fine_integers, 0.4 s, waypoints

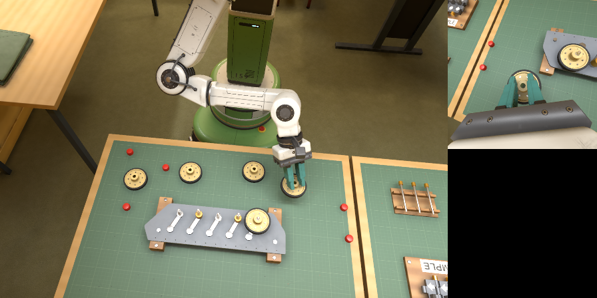R 735 246 104, 53 32 -78, 52 -86 0, 23. Base. Camera 1162 107 949, -50 -9 -86, -20 98 1
73523,24567,10377,-27075,-7508,-9439,2286,0,0,0

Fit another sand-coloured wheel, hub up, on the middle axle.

81194,12801,14515,-28498,-4020,-10001,29,-4,3,0
